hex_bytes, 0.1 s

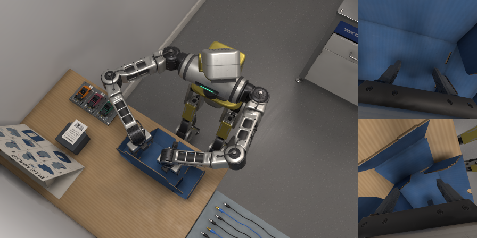R -214 1525 483, 3 100 2, 76 -4 65, 92. L -85 1587 394, 0 100 0, 83 0 -56, 78. Base. Camera 1615, -3 92 38, 100 3 0

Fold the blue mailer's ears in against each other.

80080080080080080028E85C85B6CD7F87AC7FF8AD800800800
